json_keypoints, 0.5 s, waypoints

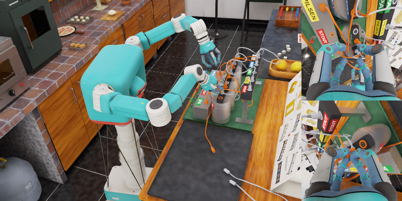R 572 -27 220, 54 42 -73, -84 24 -48, 5, tips 0 -14 123, 5 0 118, 0 4 118, -14 0 123. L 537 131 281, 41 -21 -89, 83 48 27, 35, tips 0 25 123, 24 0 123, 0 -24 123, -25 0 123. Base. Camera 622 -1337 1138, -25 77 -59, 97 23 -11
{"right": {"points": [507.4, -77.8, 307.6, 582.4, -30.2, 225.9, 561.4, -24.3, 213.8], "thumb": [0.0, -14.3, 122.5], "index": [5.2, 0.0, 118.5], "middle": [0.0, 4.0, 117.8], "ring": [-13.9, 0.0, 122.9]}, "left": {"points": [487.3, 156.5, 387.8, 559.7, 144.0, 289.0, 513.5, 117.4, 274.0], "thumb": [0.0, 24.6, 123.1], "index": [24.1, 0.0, 122.8], "middle": [0.0, -24.2, 122.9], "ring": [-25.3, 0.0, 123.5]}, "base": [0.0, 0.0, 0.000]}

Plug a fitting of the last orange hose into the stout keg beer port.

{"right": {"points": [514.8, -83.0, 291.7, 582.5, -37.8, 203.0, 565.1, -33.3, 194.2], "thumb": [0.0, 12.9, 103.4], "index": [-21.1, 0.0, 96.0], "middle": [0.0, -21.0, 96.4], "ring": [23.4, 0.0, 91.6]}, "left": {"points": [487.2, 156.5, 387.8, 559.7, 144.1, 289.0, 513.3, 117.4, 274.0], "thumb": [0.0, 24.4, 123.1], "index": [24.4, 0.0, 122.9], "middle": [0.0, -24.4, 123.1]}, "base": [0.1, 0.0, 0.001]}
